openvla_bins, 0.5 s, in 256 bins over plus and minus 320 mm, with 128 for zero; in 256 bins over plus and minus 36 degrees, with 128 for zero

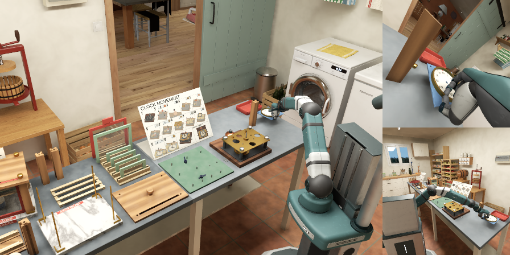R 514 -64 2260, -4 73 68, -3 -68 73, 0, tips 17 38 106, 19 52 108, 7 45 63. Base. Camera 1186, 3 -85 -53

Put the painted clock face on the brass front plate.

130 104 102 128 128 128 0 128 128 128 128 128 128 128 128 128 128 128 128
